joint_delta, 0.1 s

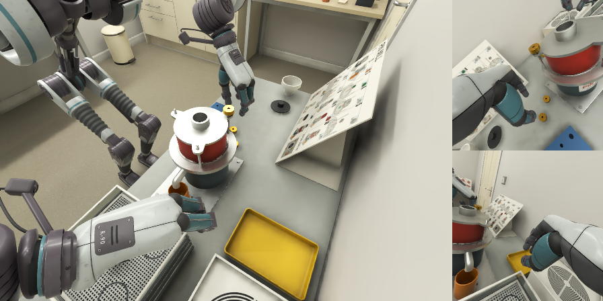R joints -39 115 69 83 153 -41 -52, 857 -357 180, 15 46 -87, 69 58 43, 15, tips 21 40 153, 30 76 154, 6 75 154. L joints 144 38 -107 114 66 -60 66, 748 17 130, 1 0 -100, -95 32 -1, 25, tips 22 -26 153, 22 -89 155, 9 -55 93. Torso joints 285. Base. Camera 978 -442 540, -31 55 -77, 86 50 1

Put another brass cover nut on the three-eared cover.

R499500500500500500499501t500500500i500500500m500500500 L477511490512473515503499t500500500i500500500m499500500 B500500500
